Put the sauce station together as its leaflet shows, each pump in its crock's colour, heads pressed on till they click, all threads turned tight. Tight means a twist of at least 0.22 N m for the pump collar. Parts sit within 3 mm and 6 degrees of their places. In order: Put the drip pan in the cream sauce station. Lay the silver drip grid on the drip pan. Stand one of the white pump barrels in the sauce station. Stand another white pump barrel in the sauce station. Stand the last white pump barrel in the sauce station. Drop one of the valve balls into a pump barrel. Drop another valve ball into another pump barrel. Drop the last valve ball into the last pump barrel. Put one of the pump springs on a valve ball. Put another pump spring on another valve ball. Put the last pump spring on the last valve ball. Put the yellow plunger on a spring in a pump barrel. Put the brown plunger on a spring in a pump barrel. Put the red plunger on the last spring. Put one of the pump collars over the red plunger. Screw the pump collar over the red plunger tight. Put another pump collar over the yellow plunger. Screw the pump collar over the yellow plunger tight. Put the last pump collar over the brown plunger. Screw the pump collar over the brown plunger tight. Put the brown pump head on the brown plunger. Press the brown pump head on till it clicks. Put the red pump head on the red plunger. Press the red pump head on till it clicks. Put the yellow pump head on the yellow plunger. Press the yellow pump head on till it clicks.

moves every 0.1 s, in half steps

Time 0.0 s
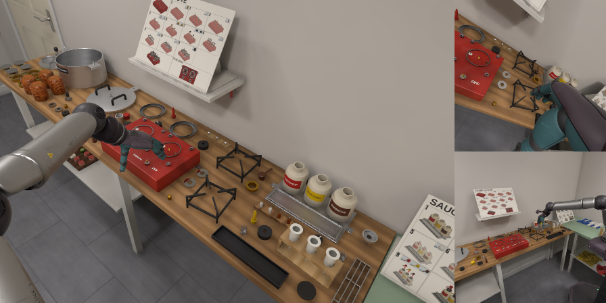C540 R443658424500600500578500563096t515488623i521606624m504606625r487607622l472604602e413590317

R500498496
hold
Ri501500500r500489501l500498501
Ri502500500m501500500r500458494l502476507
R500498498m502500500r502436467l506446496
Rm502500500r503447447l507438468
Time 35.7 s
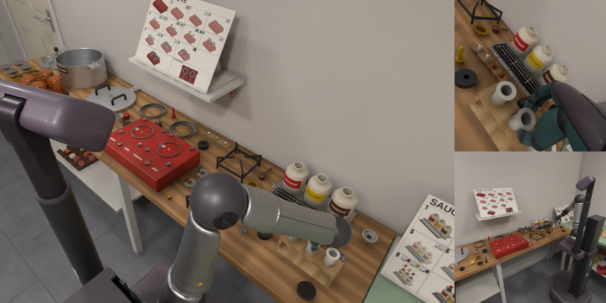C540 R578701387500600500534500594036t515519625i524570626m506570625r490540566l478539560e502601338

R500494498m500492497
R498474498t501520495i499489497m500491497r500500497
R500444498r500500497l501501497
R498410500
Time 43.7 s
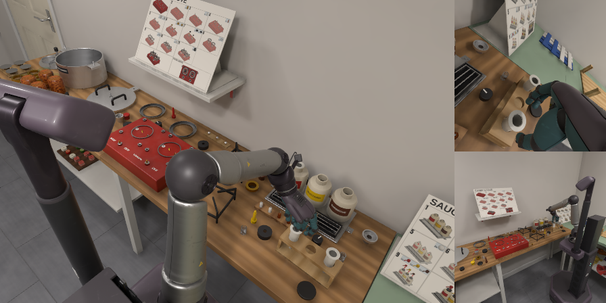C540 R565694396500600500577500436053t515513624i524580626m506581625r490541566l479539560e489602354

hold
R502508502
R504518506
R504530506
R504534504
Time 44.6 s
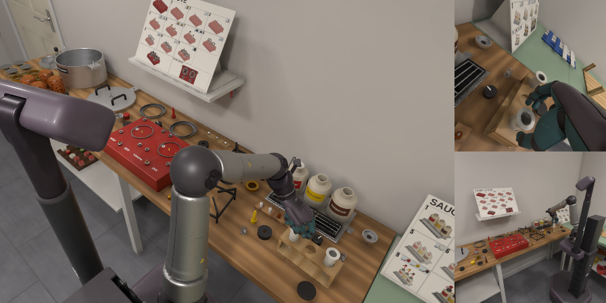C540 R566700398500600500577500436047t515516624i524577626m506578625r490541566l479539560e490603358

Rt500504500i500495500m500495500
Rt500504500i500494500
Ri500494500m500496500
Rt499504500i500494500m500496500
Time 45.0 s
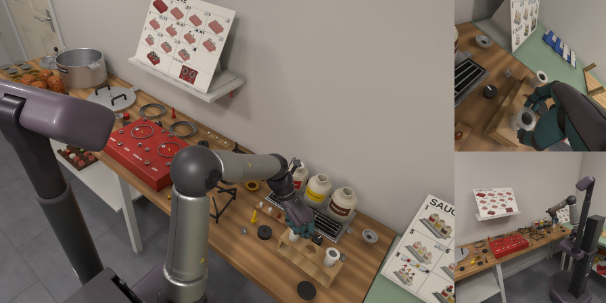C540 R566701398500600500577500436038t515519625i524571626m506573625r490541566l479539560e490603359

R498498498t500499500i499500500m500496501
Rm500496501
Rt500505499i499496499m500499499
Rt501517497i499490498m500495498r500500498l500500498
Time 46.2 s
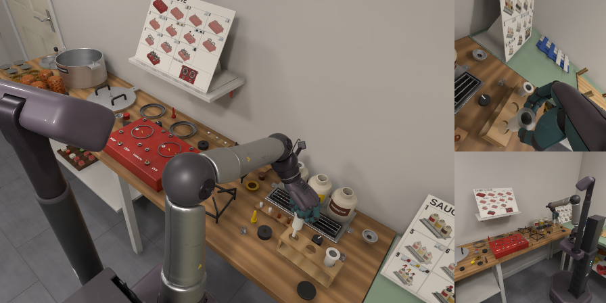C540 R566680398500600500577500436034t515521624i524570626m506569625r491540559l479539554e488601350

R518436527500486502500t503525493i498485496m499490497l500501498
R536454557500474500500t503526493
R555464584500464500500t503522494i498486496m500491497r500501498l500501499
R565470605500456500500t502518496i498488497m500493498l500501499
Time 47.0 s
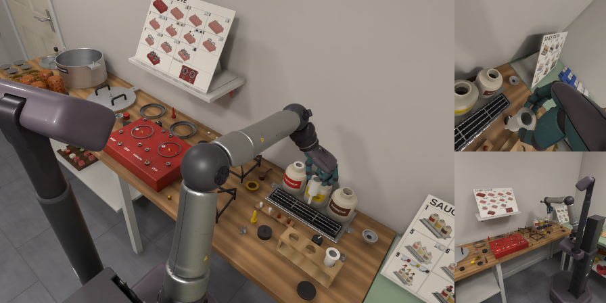C540 R582668424499600499595501468033t515521624i524570626m506569625r490543556l478542551e496606365

R574488619502450498500
R574490617502450498500
R573496613502454500500
R562504596502460500500
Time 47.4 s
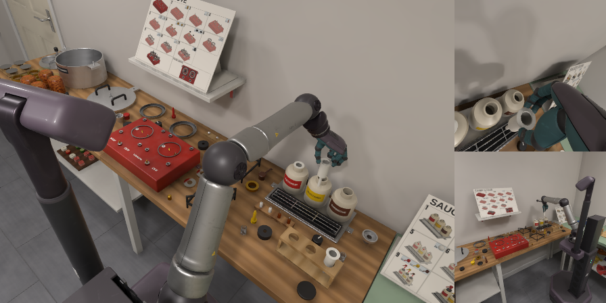C540 R592666440499600499600500491033t515521624i524569626m506569625r490543556l478542551e506614376

R547514575502468500500
R529536546502478498500
R515558521
R506572506t502519495i498488496m500494498
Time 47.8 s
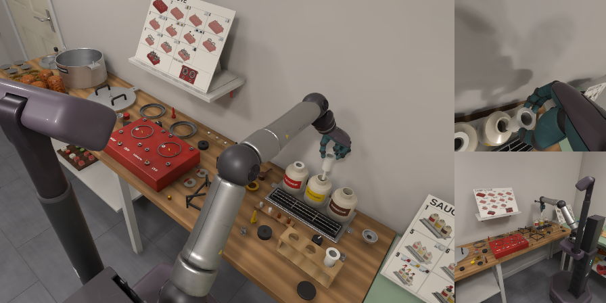C540 R599671452500600499600500508033t515521624i524569626m506569625r490543556l478542551e513620381

R500570500t502518496i498488497
R500550498502500500500
hold
hold
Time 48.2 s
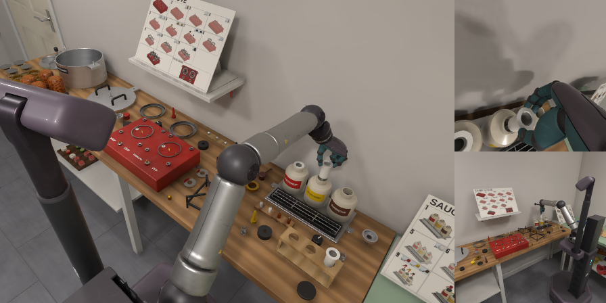C540 R600680453500600500600500509034t515521624i524569626m506569625r490543556l478542551e513620382

hold
hold
hold
R500500498504500500500
R500502498508500501500
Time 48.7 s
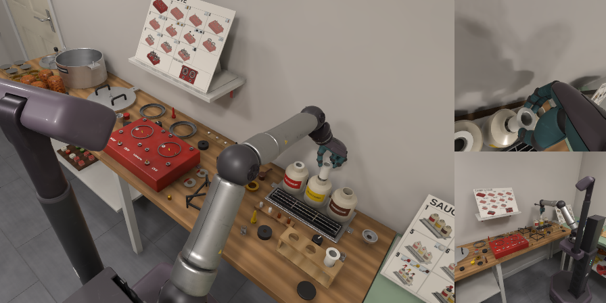C540 R600680453500600500600500509034t515521624i524569626m506569625r490543556l478542551e513620382

R500506498508500501500
R500510498
R500516498
R500522498502500500500
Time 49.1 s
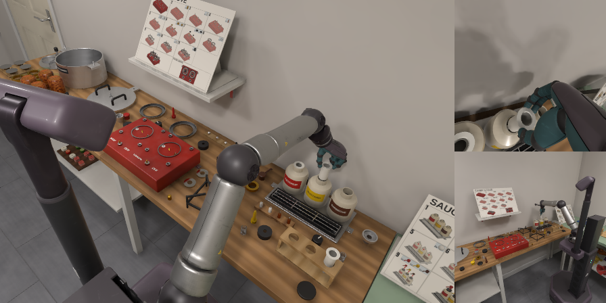C540 R600682453499600504600500509034t515521624i524569626m506569625r490543556l478542551e513620381

R500532498
R498546496
R498556496
R498560496
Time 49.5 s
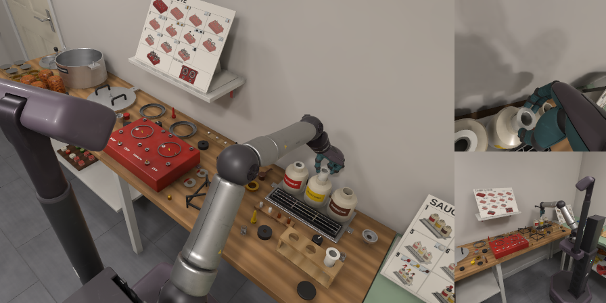C540 R600688453499600504600500509034t515521624i524569626m506569625r490543556l478542551e513620382

R500552496
R500540498
hold
R500510498
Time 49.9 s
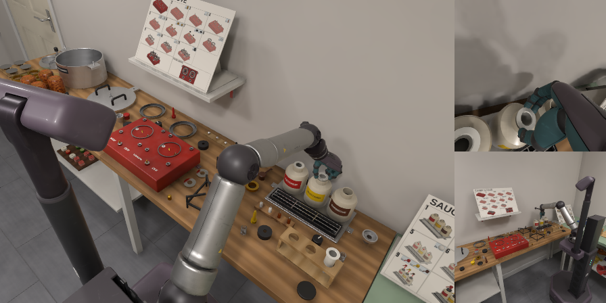C540 R600696453499600504600500509034t515521624i524569626m506569625r490543556l478542551e513622383

hold
hold
Rt501514497i499491498m500496499
Rt500505499i500497499m500499499
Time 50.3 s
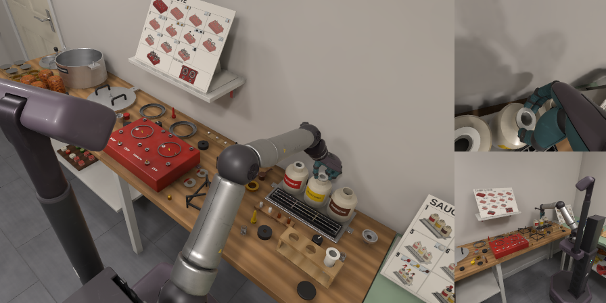C540 R600696453500600504600500509034t515521624i524570626m506569625r490543556l478542551e513622383

Rt500499500i500501500m500501500
Rt500497500i500503500m500503500
Rt500495500i500505500m500505500
Rt500492500i500511500m500510501r500498504l500498504
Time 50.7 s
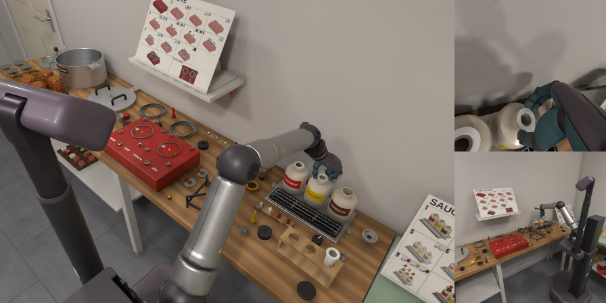C540 R600696453499600504600500509040t515518624i524573626m506572625r490543556l478542551e513622383

Rt500495500i500508500m500507501l500499503
Rr500498507l501498506
R500496496m500502500r500500504
R500480496r500500503l500500503
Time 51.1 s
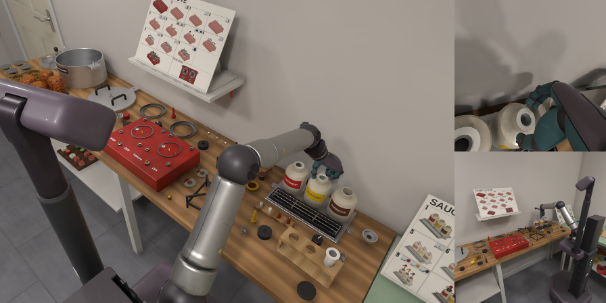C540 R600696453499600504600500509053t515513624i524580626m506580626r490541562l479539557e513622383

R499462490500502500500r500500502l500500502
R494450464500506500500r500500502l500500502
R490448431500512500500
R485454397498516500500r500500502
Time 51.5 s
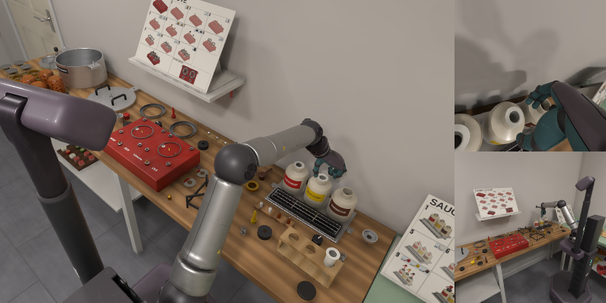C540 R599689447500600504600500505053t515513624i524580626m506581625r490541564l478539559e511619380

R482464375498520500500
R481476362498522500500r500499501
R479484358498522502500
R479490356498522502500
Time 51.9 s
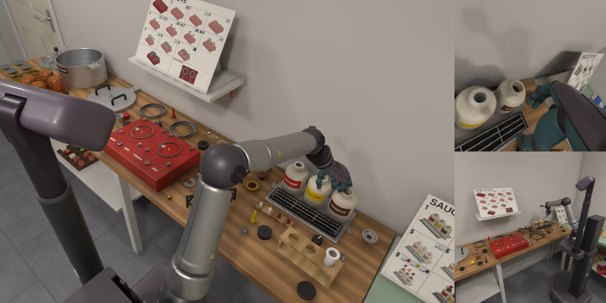C540 R596685426500600503600500494053t515513624i524580626m506581625r490540566l478539559e504610370

R479496354498522502500
R479502354496522500500
R479506354496522500500
R479510356496522500500
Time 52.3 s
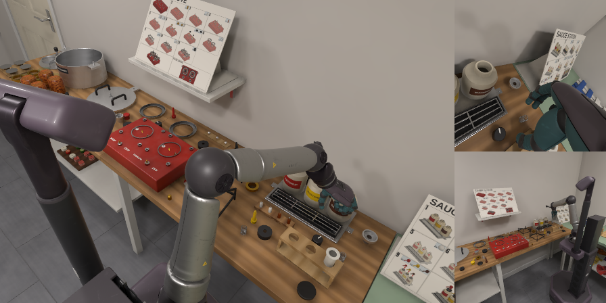C540 R593685404501600502598500482053t515513624i524580626m506581625r490540566l478539559e497604359

R479514356498522502500
R481522360498522502500
R483530369498520502500
R485538395498518502500
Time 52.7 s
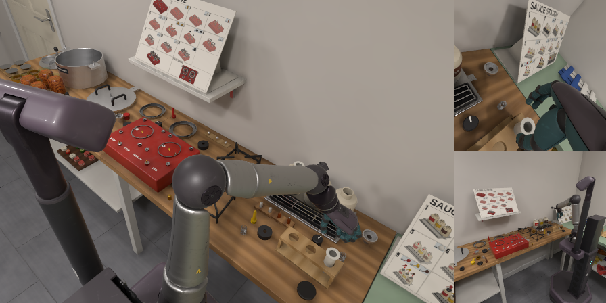C540 R591689382500600501596500471053t515513624i524580626m506581625r490540566l478539559e493601349

R487540421498514502500
R491530453
R496518476498504500500
hold
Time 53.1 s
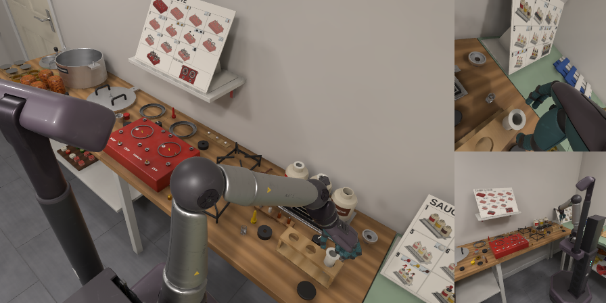C540 R589694375500600500594501466053t515513624i524580626m506581625r490540566l478539559e492600347

hold
hold
hold
R502510504
R503520508
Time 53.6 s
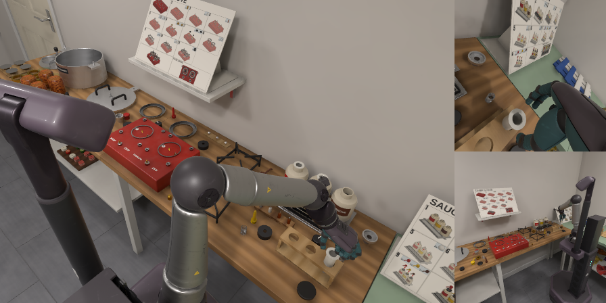C540 R589694375500600500594500466053t515513624i524580626m506581625r490540566l478539559e492601348

R503530508
R502534506
R500530502
R500522500t500505500i500494500m500495500
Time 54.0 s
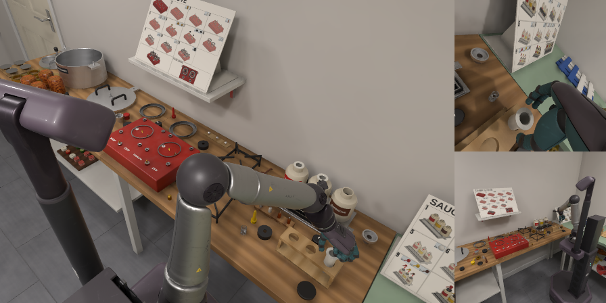C540 R590700376500600500594500466053t515513624i524580626m506581625r490540566l478539559e494602351

R500512500
Rt500505500m500495500
Rt500504500i500493500m500495500
Rt500504500i500493500m500495500
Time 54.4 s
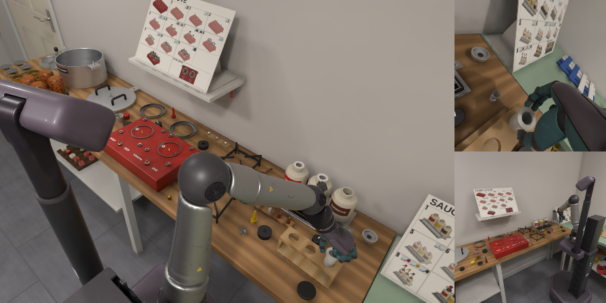C540 R590701376500600500594500466042t515518624i524574626m506575625r490540566l478539559e495602352

Rt500504500i500493500m500495500
Rt500499500i500498500m500495500
Rm500495500
Rt501506499i499495499m500498499
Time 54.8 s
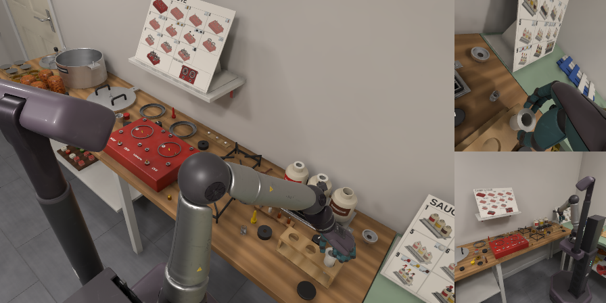C540 R590701376500600500594500466037t515517625i524570626m506569626r490540566l478539559e495602352

Rt501517497i499490498m500495498r500500498l501500499
Rt502522495i499489497m500494497r500500497l501500497
R500494498i499489497
R500474498t502520496i498488497m500492498r500500497
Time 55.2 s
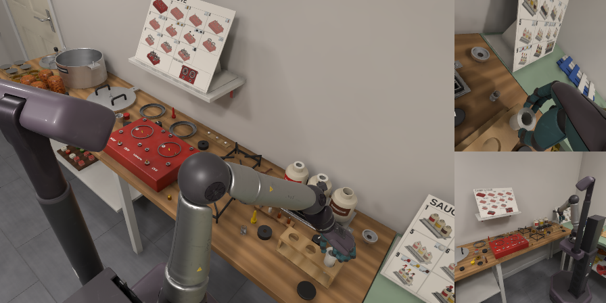C540 R590700376500600500594500466034t515521624i525569626m506569625r490540563l479539557e495602352

R500444498i498487497r500500497l500500498
R500408498l500500498
R498384498r500500497l500501498
R498380498
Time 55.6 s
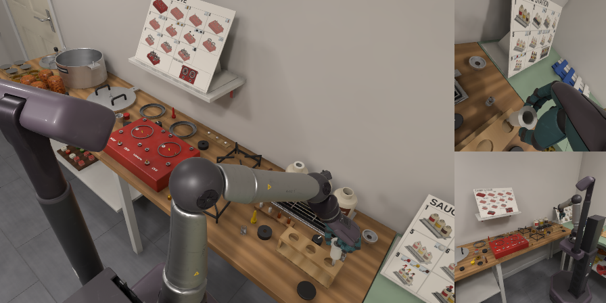C540 R590687376500600500594500466029t514523624i524567626m506566625r490540560l479540554e491600347

R500390500t502518496i498488497m500494498r500501497l500501498
R507414514500496500500
R516436535500492500500t503521494i498486496m500493497l500501498
R532454566500486500500t503523494r499501498l500501498
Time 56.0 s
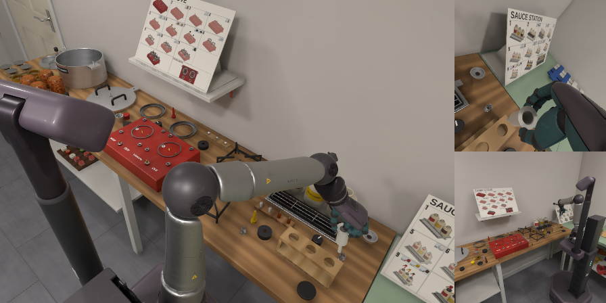C540 R592673379500600500595500468029t514523624i524567626m506566625r491541557l478541552e489600343

R546464593500480500500
R557470616500476500500r499501499
R560476624502474500500t503519495i498488496m500495498r500502499
R562480628502474500500i498488497
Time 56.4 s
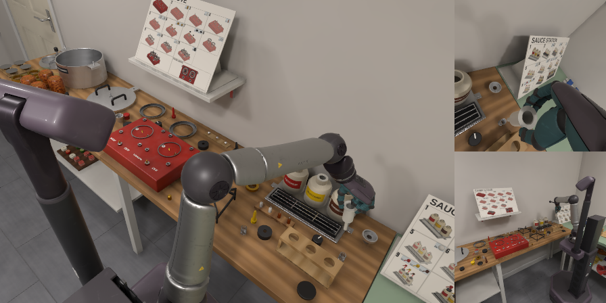C540 R600669397499600500598500480029t514523624i525567626m506566624r490543556l478542551e496602353

R562482628502472500500t504520495i498487496m500494498
R562484628502472500500t504522494i497486496m499493498
R562488628502472498500t504525493i497485495m499492497
R562492626502474498500t504526492i497484495m499491497
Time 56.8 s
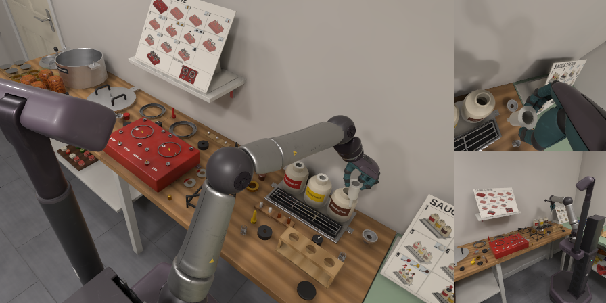C540 R610666418499600500600501495029t515523624i524567626m506566624r490543555l478542551e507609365

R558496624500474498500
R551504606500478500500m500492497
R539514583502482500500
R525536552
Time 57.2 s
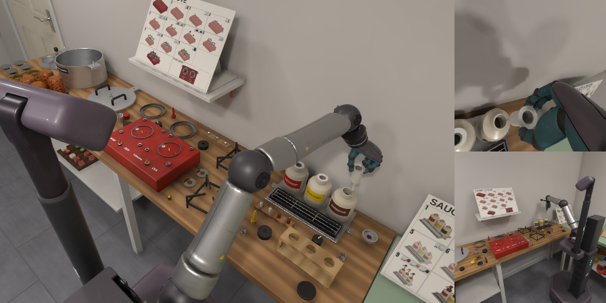C540 R618668435499600500600501507028t515523624i524567626m506565624r490543555l478542551e519619375

R512556525502494498500
R503570508
R500570500
R498554498t503523493i498483495m500492498
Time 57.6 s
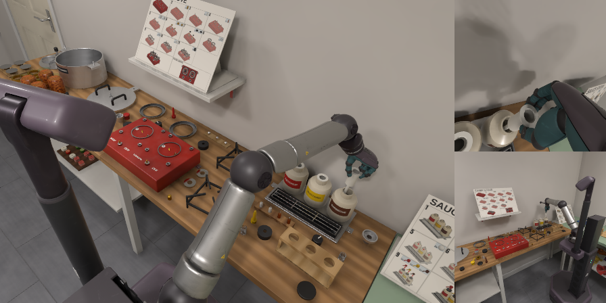C540 R619678437500600500600500509023t515527623i524565625m506563624r490543555l478542551e520622378

Rt502516496i498486496m500497499
Rt502515497m500497500
Rt502516496
R500500498
